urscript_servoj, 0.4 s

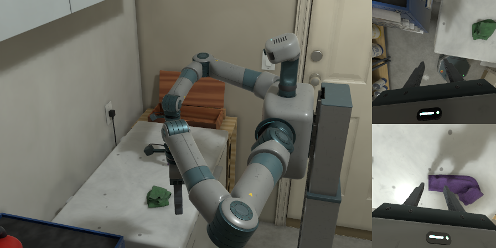R joints 98 25 -103 113 -88 82 -102, 527 -84 906, 1 -7 -100, 14 -99 7, 64. L joints 123 87 -99 138 109 -104 73, 342 423 1043, 0 0 -100, 33 -94 0, 63. Torso joints 670. Base. Camera 4 1402 1854, 27 -85 -45, -96 -29 -2
servoj([1.7077, 0.4420, -1.8018, 1.9701, -1.5403, 1.4338, -1.7733]) # right
rq_move(127) # right
servoj([2.1443, 1.5122, -1.7352, 2.4107, 1.9018, -1.8109, 1.2708]) # left
rq_move(130) # left
set_torso([0.670])
set_base([0.000, 0.000, 0.0000])

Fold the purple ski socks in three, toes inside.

servoj([1.6604, 0.4438, -1.8294, 1.9755, -1.6001, 1.4059, -1.7781]) # right
servoj([2.1438, 1.5120, -1.7356, 2.4097, 1.9014, -1.8106, 1.2703]) # left
set_base([0.000, 0.000, 0.0001])
